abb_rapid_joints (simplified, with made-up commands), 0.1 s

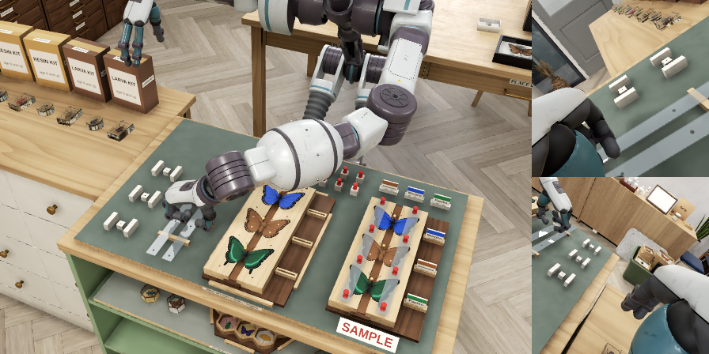R joints 36 86 35 130 86 -91 38, 541 -429 232, 0 0 -100, 100 0 0, 119, tips 21 -14 152, 30 130 154, 6 130 155. L joints 123 9 -79 47 113 -72 -58, 926 -112 33, 0 -5 -100, 2 100 -5, 12, tips 24 -35 133, 26 -81 135, 8 -54 93. Torso joints 275. Base. Camera 1681 392 988, -69 -28 -67, -38 93 0
T_ROB_R: MoveAbsJ [36.2,86.0,35.4,129.9,86.4,-90.7,37.5], v10, fine, tool0;
T_ROB_R: g_MoveTo 119.0;
T_ROB_R: Set_thumb [21.3,-13.6,151.9];
T_ROB_R: Set_index [29.9,129.6,153.6];
T_ROB_R: Set_middle [5.8,130.3,154.5];
T_ROB_L: MoveAbsJ [122.6,9.1,-78.8,47.0,113.0,-72.3,-57.8], v10, fine, tool0;
T_ROB_L: g_MoveTo 12.2;
T_ROB_L: Set_thumb [23.8,-35.2,133.1];
T_ROB_L: Set_index [26.0,-81.2,134.9];
T_ROB_L: Set_middle [8.0,-54.3,92.7];
Set_torso [274.7];
Set_base [0.0,0.0,0.0];

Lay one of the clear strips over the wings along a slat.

T_ROB_R: MoveAbsJ [36.2,85.9,35.5,129.9,86.4,-90.7,37.5], v10, fine, tool0;
T_ROB_R: Set_thumb [21.2,-13.5,151.9];
T_ROB_R: Set_index [30.0,129.5,153.6];
T_ROB_L: MoveAbsJ [122.5,8.9,-78.9,46.7,112.8,-72.4,-57.9], v30, fine, tool0;
T_ROB_L: g_MoveTo 12.3;
T_ROB_L: Set_index [25.4,-80.4,134.9];
T_ROB_L: Set_middle [8.0,-54.4,92.9];
